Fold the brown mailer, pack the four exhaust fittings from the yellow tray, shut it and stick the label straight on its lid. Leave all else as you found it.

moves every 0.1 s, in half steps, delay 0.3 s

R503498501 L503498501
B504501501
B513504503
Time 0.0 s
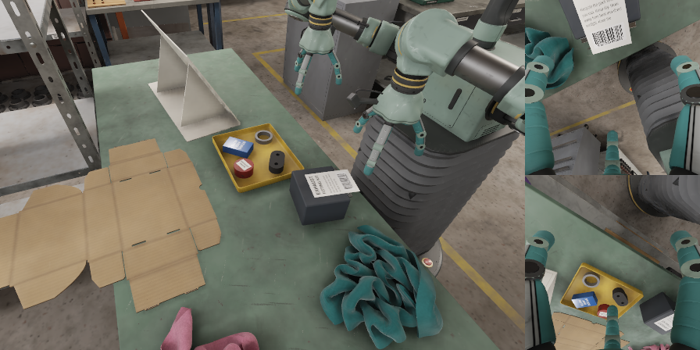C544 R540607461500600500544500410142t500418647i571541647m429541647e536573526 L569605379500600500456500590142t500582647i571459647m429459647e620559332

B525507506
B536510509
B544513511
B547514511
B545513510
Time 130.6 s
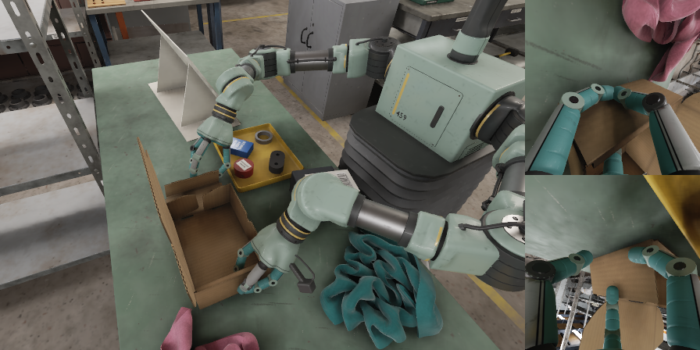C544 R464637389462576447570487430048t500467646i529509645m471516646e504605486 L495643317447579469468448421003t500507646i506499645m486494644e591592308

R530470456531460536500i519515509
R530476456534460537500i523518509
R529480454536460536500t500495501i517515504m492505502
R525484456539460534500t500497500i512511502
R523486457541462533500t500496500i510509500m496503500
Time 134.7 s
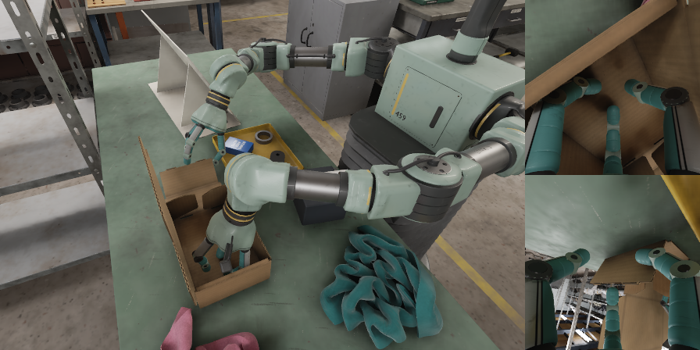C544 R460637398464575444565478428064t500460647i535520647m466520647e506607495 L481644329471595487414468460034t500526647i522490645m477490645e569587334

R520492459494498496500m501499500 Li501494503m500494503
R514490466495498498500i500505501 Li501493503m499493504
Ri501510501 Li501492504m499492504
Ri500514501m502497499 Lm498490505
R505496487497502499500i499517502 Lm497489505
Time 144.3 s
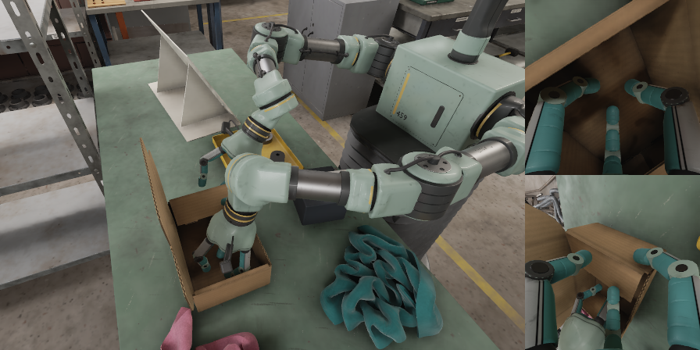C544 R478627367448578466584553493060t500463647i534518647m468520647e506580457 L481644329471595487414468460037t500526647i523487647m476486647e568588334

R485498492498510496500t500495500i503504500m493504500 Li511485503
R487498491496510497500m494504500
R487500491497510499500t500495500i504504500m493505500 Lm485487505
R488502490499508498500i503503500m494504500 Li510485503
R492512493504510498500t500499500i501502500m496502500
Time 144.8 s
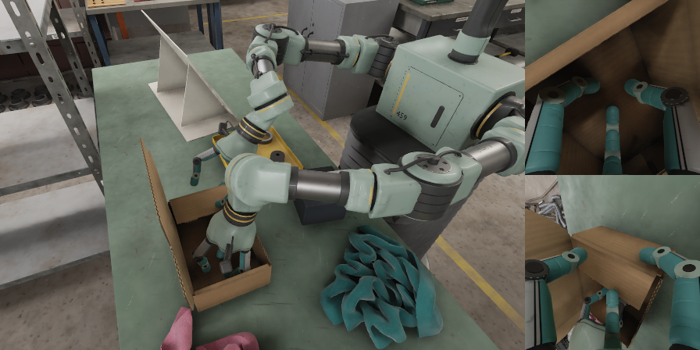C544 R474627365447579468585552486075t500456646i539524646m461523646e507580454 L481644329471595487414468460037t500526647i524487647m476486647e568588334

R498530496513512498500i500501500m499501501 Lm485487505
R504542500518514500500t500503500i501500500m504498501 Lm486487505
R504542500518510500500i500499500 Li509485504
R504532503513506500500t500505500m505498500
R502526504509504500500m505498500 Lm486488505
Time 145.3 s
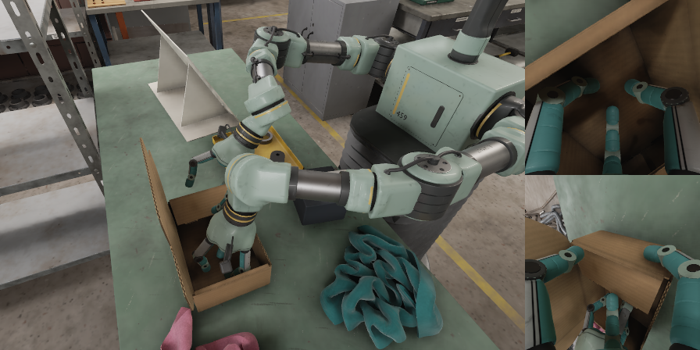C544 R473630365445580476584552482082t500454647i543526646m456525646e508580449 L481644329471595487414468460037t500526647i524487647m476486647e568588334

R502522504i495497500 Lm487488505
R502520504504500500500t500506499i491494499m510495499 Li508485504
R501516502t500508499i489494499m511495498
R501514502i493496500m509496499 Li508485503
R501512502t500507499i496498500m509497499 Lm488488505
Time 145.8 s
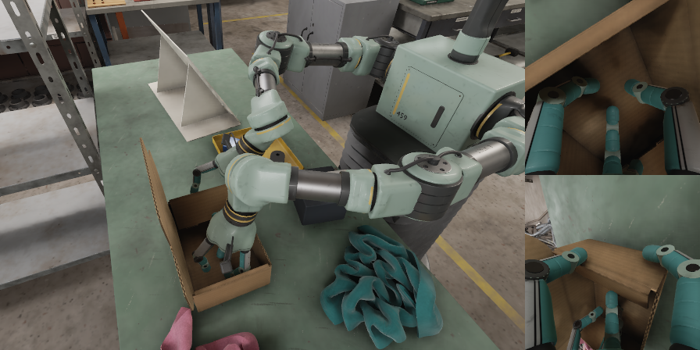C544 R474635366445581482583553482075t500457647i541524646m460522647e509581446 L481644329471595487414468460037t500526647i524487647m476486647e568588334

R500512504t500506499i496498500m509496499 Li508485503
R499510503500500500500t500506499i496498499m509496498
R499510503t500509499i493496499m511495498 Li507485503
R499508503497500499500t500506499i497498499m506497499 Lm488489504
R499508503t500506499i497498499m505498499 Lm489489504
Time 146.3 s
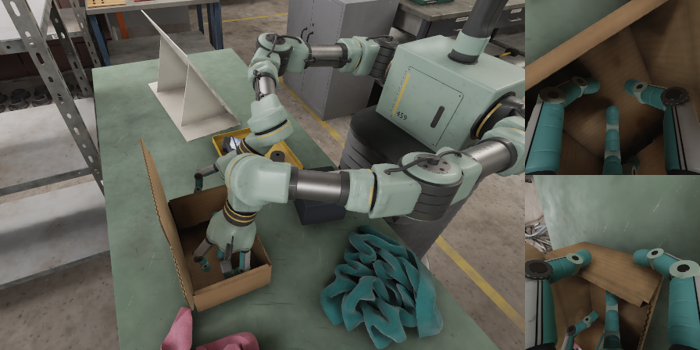C544 R474638367445581483583553483058t500463646i532518646m467518646e509583446 L481644329471595487414468460037t500526647i524487647m476486647e568588334

R499508503496498500500t500506499i497499499m506498499 Li506485503
Ri497499500
R497506504496498500500t500505499i497499500m506498499
R498506501496498500500t500505499i497499500m505498499 Lm490489504
R497506504496498500500t500505500i496498500m506497499
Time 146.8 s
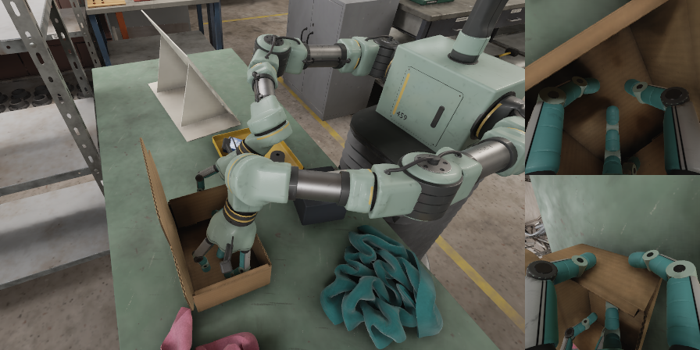C544 R474640367445581481583553482044t500470645i526515644m473515645e508585448 L481644329471595487414468460037t500526647i524487647m476486647e568588334

R497506504496498500500t500506499i496498499m507497498 Li505485503
R497504504495498498500t500507499i494497499m509496498
R497504504493498499500t500508498i493497498m511495497 Lm491490504
R497502504t500508498i493496498m513494496
Rt500508497i493496497m515493495
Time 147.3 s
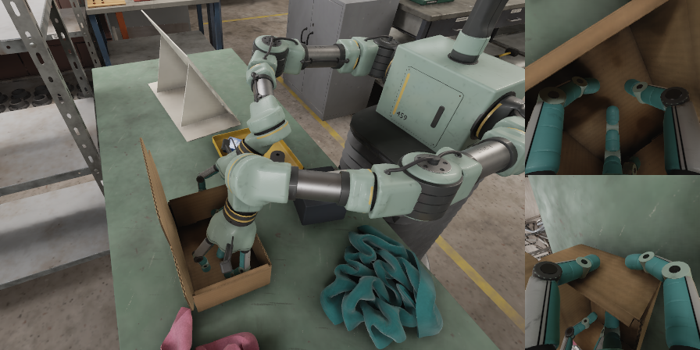C544 R473641368445580477583552482037t500475645i522512644m474514645e507586451 L481644329471595487414468460037t500526647i523487647m476486647e568588334

Rt500508497i492496497m516492494 Lm492490504
Rt500508497i492497497m518490493 Li504485502
R500500500500500500500t500509497i492498498m518489492
Rt500510496i492499497m519488491
R500500500t500511496i490498497m520487490 Lm493490504
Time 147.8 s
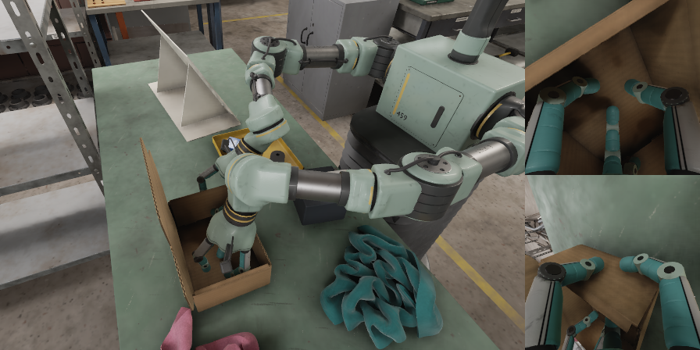C544 R473641368445580475584551481028t500480644i517508643m476513646e506587453 L481644329471595487414468460037t500526647i523487647m476486647e568588334

Rt500511496i489498496m522486489
R500500500t500511495m523485488 Li503485503
Rt500511495i488498495m523485487
Rt500512494i488498495m524484486 Li502485503
Ri487498494m524484485 Lm493491504
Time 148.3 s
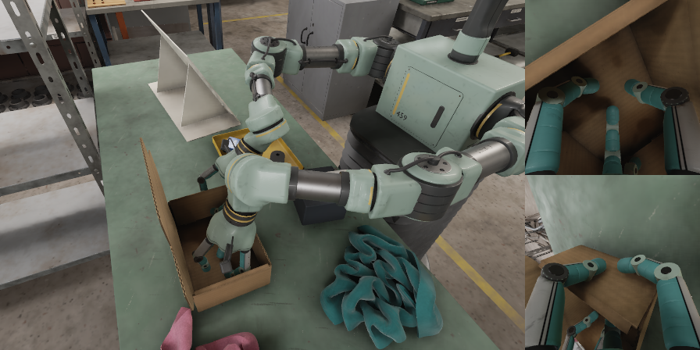C544 R473641368445580475584551481023t500483644i515507642m478513646e506587453 L481644329471595487414468460037t500526647i524487646m477487647e568588334

Rt500514494i485498494m526482484
Rt500512495i488500496m524483486 Li502485503m494491504
Rt500509496i490501497m522484487
R501496497i490502497 Li501485503
hold
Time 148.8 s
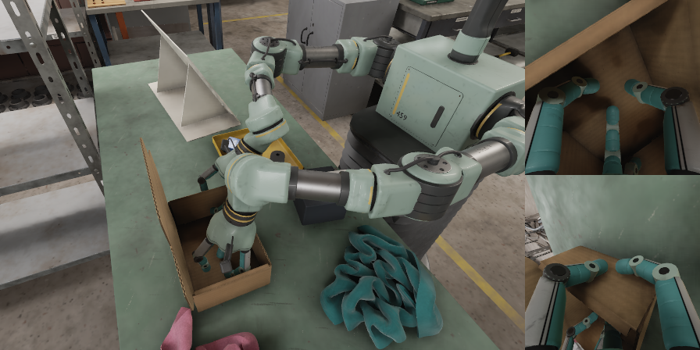C544 R473641369445580475584551481019t500485643i512506642m480512646e506587453 L481644329471595487414468460037t500526647i524487647m476487647e568587334

Lm495491504
R501496497
Rt499509496i490503496m521483486 Li501485502
hold
Rt499507497i493500497m518486489
Rt500503499i497501499m507494497 Li500485502m496491504
Rt500499500i501500500m499500500
Rt500498500i501501500m499501500 Lm496491503
hold
Li499486502
Rt500496502i502503504m501500500
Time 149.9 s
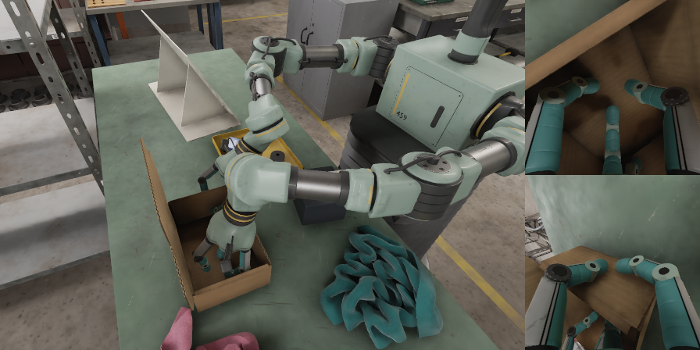C544 R473641369445580475584551481022t500484645i514506643m478513647e506587453 L481644329471595487414468461037t500526647i524487647m477487647e568587334

Rt500496502i501503504 Lm497491503
Ri500502503
Ri496499501
Ri495498500 Lm498491503
Ri494498499
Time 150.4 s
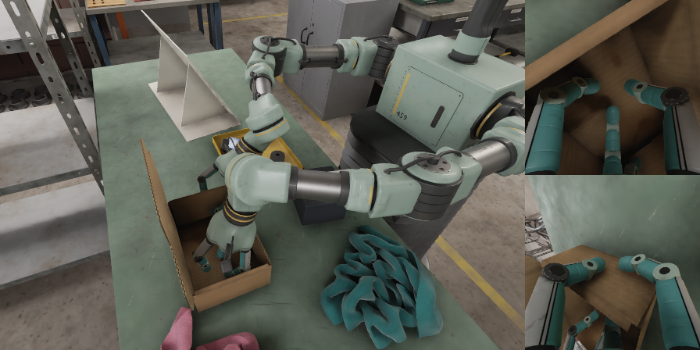C544 R473640368445580475584551481029t500480646i517508647m476514647e506587453 L481644329471595487414468460037t500526647i523487647m476487647e568588334

Ri493498499
Ri493498499 Li499486501m499491503
Ri493498499
Ri492497498
Ri492497498
Ri491497498 Li499487502
hold
Rt500503499i491498496m505497498 Li499487502
Rt500512495i481492488m517491493 Lm499491503
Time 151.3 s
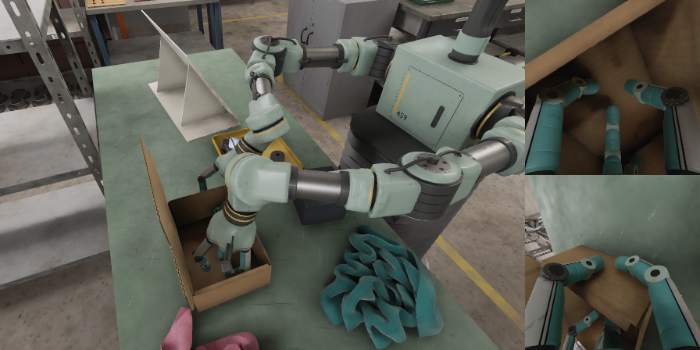C544 R473641369445580475584551481025t500479646i512504649m475514647e506587453 L481644329471595487414468460036t500526647i523486646m477487647e568588334

Rt500520490i471487478m527485485 Li499488502
Rt500520489i469486475m530483482
Rt500516491i473491481m529483482
Ri475492482
R502494499m526484483
R499494503i474493482 Lm499491502
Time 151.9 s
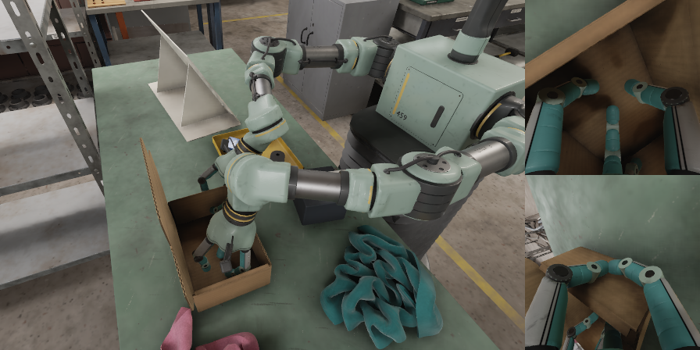C544 R473641369445580475584551481011t500488643i505498644m481511645e506587453 L481644329471595487414468460036t500526647i523486646m477487647e568588334

Li498489502
Rm526483482 Li499489503
Rt500509495i480496488m521486487 Li499490503
Rt500507496i482497490m518487488 Lm500491503
R500494500i482498490 Li500490503m501491503
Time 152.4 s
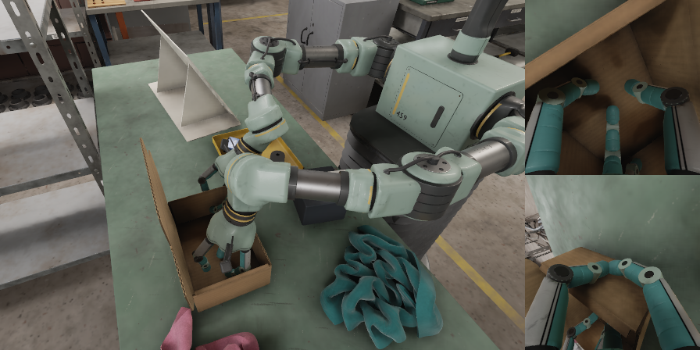C544 R473641369445580475584551481010t500489643i505498644m481511646e506587454 L481644329471595487414468460036t500526647i522486646m477487646e568587334

Rt500508496m519486488
Li501490503
Rt500509496i481497489m520485487 Lm502490502
Rt500511494i479495486m523483484 Li501491503
Rt500513493i476494484m525482482
Rt500510494i479495487m523483485
Rt500512492i476494484m525481482 Li502491503m502490502
Rt500510494i479495487m523482484 L502536499m503490502
Rt500512492i476494484m525481481 L502528499
Rt500513492i475493483m526480480 L501516497i502492503
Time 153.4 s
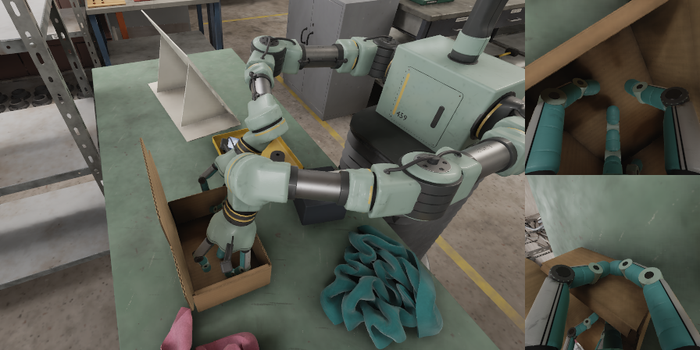C544 R473641369445580475584551481009t500490643i505500645m481511646e506587454 L481644329471595487414469460036t500526647i522486647m476487647e568587334

Rt500514492i474493483m527480480 L501506497
L503492496
Rm527480480 L507464501i502495502m503492500
L513434505i503496501
Rm527480480 L516414514i502501499m500500499
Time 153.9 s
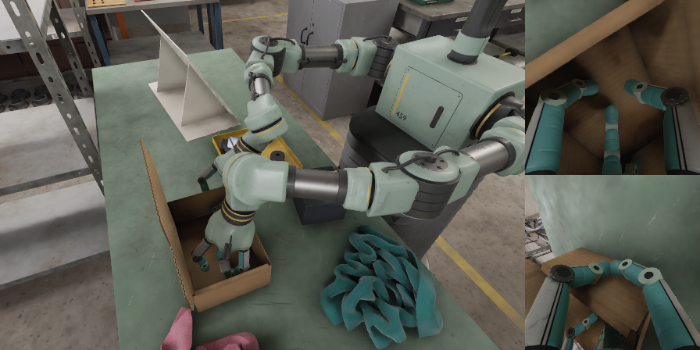C544 R472641369445580475584551481008t500490643i504499645m481511646e506587454 L480643329472595487414469460037t500526647i522483648m478484648e568587335

L520410523i500506498m498507499
Ri475494483 L520418528i499507498m498508499
L513426531504500504500t500495500i494508498m503509499
Ri475495483 L494444541520498517500i494505499
L472462552534498532500t500495500m504504500
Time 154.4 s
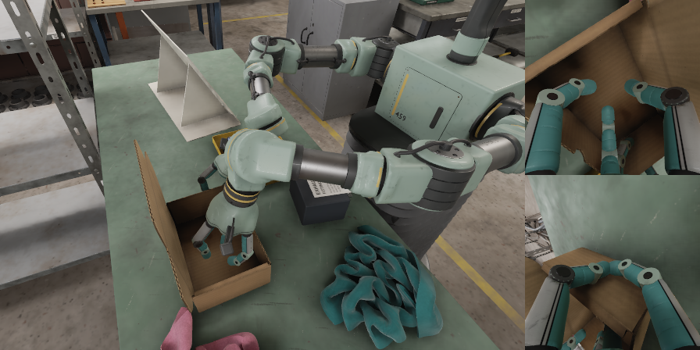C544 R472641369445580475584551481008t500490643i504499645m481510646e506586454 L483631331472595487414469460039t500526647i524483648m479482647e570579334

Rm527480479 L458476559545498542500t500495500i496503500m504503500
L453482559550496547500t500495500i496503500m504503500
L451482560553496549500t500495500i496503500m505503500
Ri475495484 L451484562553496549500t500495500i495502500m505503500
L448486566553496549500t500495500i495502500m505503500
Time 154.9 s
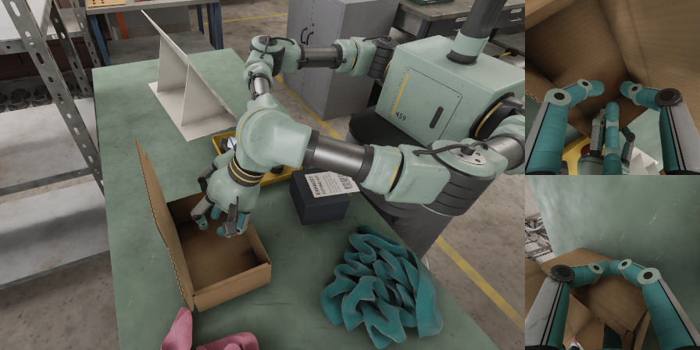C544 R472641369445580475584551481008t500490643i504499645m481510646e506587454 L478621341456590503420463453023t500519647i517490647m483490647e573577330

L443494570547498546500t500495500i495502500m505503500
Ri475496484 L438510578536498536500t500499499i498501499m502501499
L440522577522498522500t500493497i492505495m509505495
L457526557t500499500i499501500m501501500
Rm527479479 L479522530504500504500t500495498i494504497m506504497
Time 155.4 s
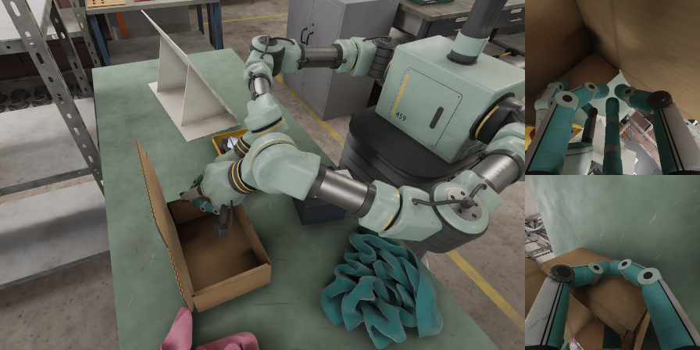C544 R472641369445580475584551481008t500490643i504499645m481510646e506587454 L466618354430565530435459437008t500511647i511493647m490494647e576593323

Lt500498499i496502499
Lt500492496i489506494m511507493
Ri475496485 L504500500t500502502i502499502m498498502
hold
Rm527479478 Lt500502501
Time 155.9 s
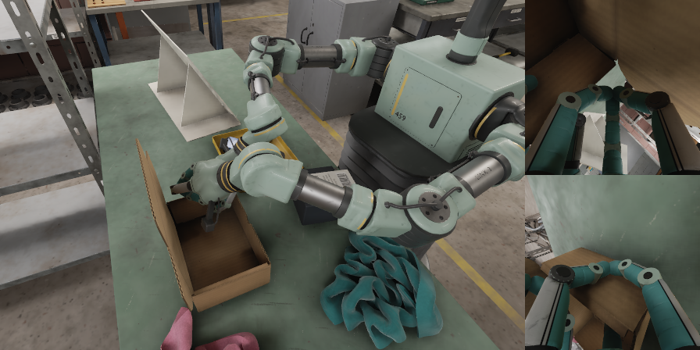C544 R472641369445580475584551481008t500490643i504499645m481510646e506587454 L458623363426557534438459433000t500508645i507496645m494497645e571601330

Lm499499500
hold
Ri475497485 L505496502
L506494504
L507494505
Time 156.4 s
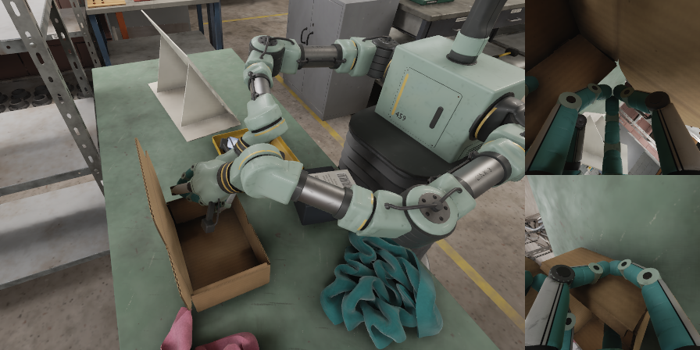C544 R472641369445580475584551481008t500490643i504499645m481509645e506587454 L458623363426557534438459433004t500510647i509495647m492495647e571601330

Ri474488478m527486483 L506494504
hold
hold
Rt500510494i479492484m521488488
Rt500508496i481493487m518488490
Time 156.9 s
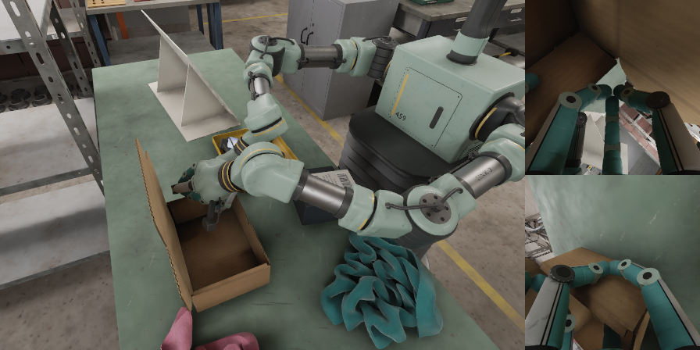C544 R472641369445580475584551481008t500490643i504498645m481510646e506587454 L459623363426557534438459433004t500510647i509495647m492495646e571601330

L504502500
L504512498
L503524496
L502532495
L501536493
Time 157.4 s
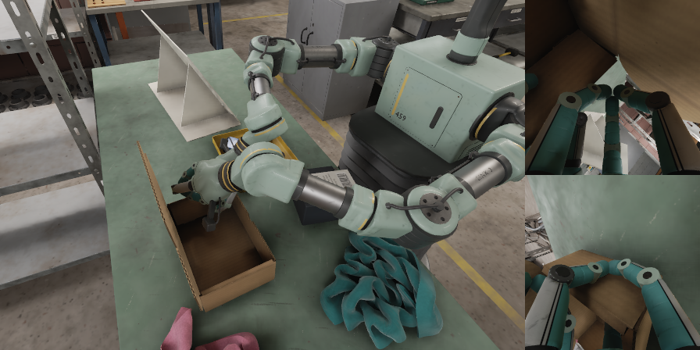C544 R472641369445580475584551481009t500489644i505498645m482510646e506587454 L459623363426557534438459433004t500510647i509495647m492495646e571601329

L499542494
Rt500512494i478492485m521487488 L499544494i508497504
Rt500514492i475491481m523486485 L499536498i512494506
Rt500516491i473489479m525485483 Li516492508
Rt500516490i473488477m524486482 Lt500497499i518490510m503502499
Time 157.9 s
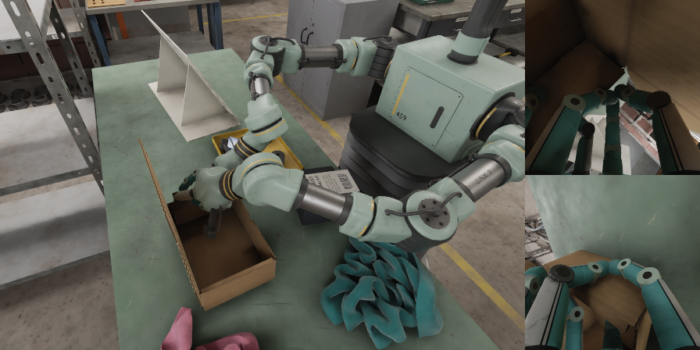C544 R472641369445580475584551481009t500488644i505498645m483510646e506587454 L459627362425557534438458433001t500512647i499500641m489494647e572604329

Rm524487483 Lt500496499i521489511
Li523488512
Lt500495498i526486512
Rt500515491 Li528485513
Rm522487484 Lt500495498i531484513
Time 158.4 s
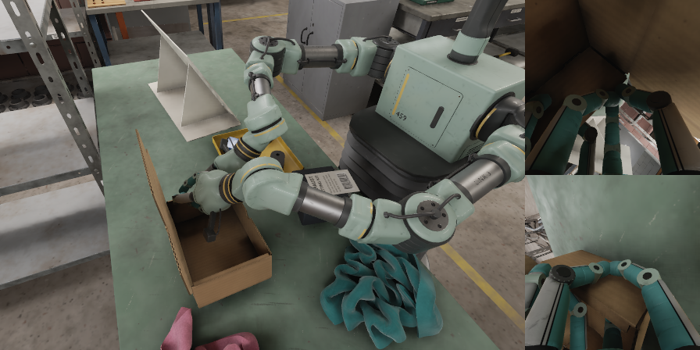C544 R472641369445580475584551481004t500490643i504499645m486508645e506587454 L459629362425556534438458434003t500512648i498501640m488493648e572606329

Rt500511494i479491484m519489488 Lt500495498i534483514
Rt500502499i495500495m509495496 Lt500497499i536482514
Rt500493503i510509501m499500501 Lt500498499i539481514
Rt500491503i512510501m497501501 Li541480513
Ri512510502m497501501 Lt500498499i543479514
Rt500494502i509508502 Li545477513
Rt500498501i503503501 Li547476513
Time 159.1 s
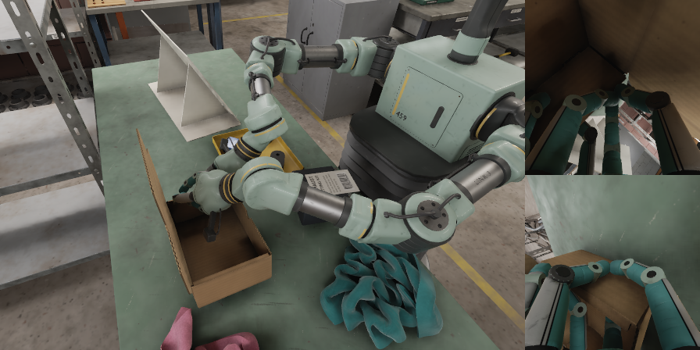C544 R472641369445580475584551481010t500487645i508502645m485509646e506587454 L459628362425556534438458433002t500512648i498500641m489492648e572606329

Rt500500501i500500501m501499500 Li548475513
Rt500501500i499499500 L502532499i549475512
Rm502498500 L503538496
Ri499499499 L504546494
Rm503498499 L503550492
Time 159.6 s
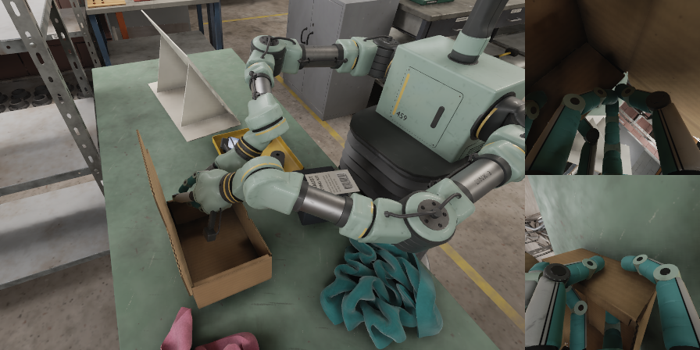C544 R473641369445580475584551481025t500480647i517510647m482511647e506587454 L459628362424556534439458433001t500512648i501499642m490494648e572606330

L503552492
Rm504497498
hold
Rm505497497
hold
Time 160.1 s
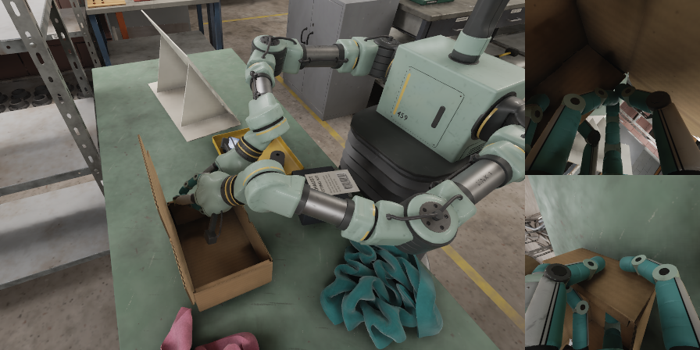C544 R473640369445580475584552481024t500481647i516510646m481511648e506587454 L459629361424555535439457433001t500512648i499500640m489494648e572607329

Rm505496497
Rm506496497
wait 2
Rm507496497 L500526504
Rm507495497 L501506506
L501486511
Rm507495497 L507468510t500501499i552473511m499500499
L527448500m498499499
